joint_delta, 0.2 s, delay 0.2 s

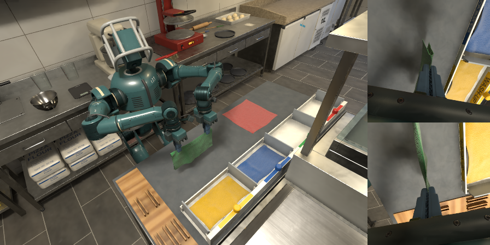R joints 107 24 -94 87 -80 92 152, 507 -86 184, 11 -1 -99, 99 0 11, 2. L joints 103 24 -88 83 -84 96 149, 517 86 184, 9 0 -100, 100 -1 9, 2. Torso joints 355. Base. Camera 1037 -417 876, -62 44 -65, 64 76 -9

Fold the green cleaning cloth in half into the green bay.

R500500500500500500500503 L500501500500500500500503 B500549500
